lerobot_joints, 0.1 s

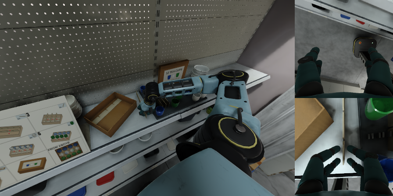R joints 92 83 -106 129 -114 69 -16, 419 -314 44, 28 -4 -96, -38 -92 -7, 15, tips 18 -16 131, 19 15 131, -19 15 131, -19 -16 131. L joints 128 103 -120 120 -93 101 -71, 342 440 124, 0 0 -100, 0 -100 0, 112, tips 19 66 131, 19 -66 131, -19 -66 131, -19 66 131. Torso joints 788. Base. Head -42 43. Camera 114 -55 543, 54 -49 -69, -67 -74 0
{"right_j1.pos": 91.5, "right_j2.pos": 82.7, "right_j3.pos": -106.1, "right_j4.pos": 128.9, "right_j5.pos": -113.6, "right_j6.pos": 69.4, "right_j7.pos": -16.1, "right_grip.pos": 13, "right_thumb_x.pos": 18.2, "right_thumb_y.pos": -15.5, "right_thumb_z.pos": 130.9, "right_index_x.pos": 18.6, "right_index_y.pos": 15.3, "right_index_z.pos": 130.8, "right_middle_x.pos": -18.6, "right_middle_y.pos": 15.5, "right_middle_z.pos": 131.0, "right_ring_x.pos": -18.6, "right_ring_y.pos": -16.5, "right_ring_z.pos": 131.5, "left_j1.pos": 128.5, "left_j2.pos": 103.4, "left_j3.pos": -120.0, "left_j4.pos": 120.0, "left_j5.pos": -93.4, "left_j6.pos": 100.8, "left_j7.pos": -71.5, "left_grip.pos": 100, "left_thumb_x.pos": 18.6, "left_thumb_y.pos": 66.1, "left_thumb_z.pos": 131.0, "left_index_x.pos": 18.6, "left_index_y.pos": -66.1, "left_index_z.pos": 131.0, "left_middle_x.pos": -18.6, "left_middle_y.pos": -66.1, "left_middle_z.pos": 131.0, "left_ring_x.pos": -18.6, "left_ring_y.pos": 66.1, "left_ring_z.pos": 131.0, "t1.pos": 787.8, "forward.pos": 0.0, "left.pos": 0.0, "turn_left.pos": 0.0, "pan.pos": -42.0, "tilt.pos": 43.3}

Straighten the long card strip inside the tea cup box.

{"right_j1.pos": 93.8, "right_j2.pos": 83.2, "right_j3.pos": -103.6, "right_j4.pos": 129.8, "right_j5.pos": -110.1, "right_j6.pos": 73.2, "right_j7.pos": -15.9, "right_grip.pos": 14, "right_thumb_x.pos": 18.1, "right_thumb_y.pos": -14.7, "right_thumb_z.pos": 131.0, "right_index_x.pos": 18.6, "right_index_y.pos": 15.8, "right_index_z.pos": 130.9, "right_middle_x.pos": -18.6, "right_middle_y.pos": 15.6, "right_middle_z.pos": 131.1, "right_ring_x.pos": -18.6, "right_ring_y.pos": -16.6, "right_ring_z.pos": 131.4, "left_j1.pos": 128.5, "left_j2.pos": 103.5, "left_j3.pos": -120.0, "left_j4.pos": 120.0, "left_j5.pos": -93.4, "left_j6.pos": 100.8, "left_j7.pos": -71.5, "left_grip.pos": 100, "left_thumb_x.pos": 18.6, "left_thumb_y.pos": 66.1, "left_thumb_z.pos": 131.0, "left_index_x.pos": 18.6, "left_index_y.pos": -66.1, "left_index_z.pos": 131.0, "left_middle_x.pos": -18.6, "left_middle_y.pos": -66.1, "left_middle_z.pos": 131.0, "left_ring_x.pos": -18.6, "left_ring_y.pos": 66.1, "left_ring_z.pos": 131.0, "t1.pos": 787.8, "forward.pos": -0.1, "left.pos": 0.0, "turn_left.pos": 0.0, "pan.pos": -42.0, "tilt.pos": 43.3}
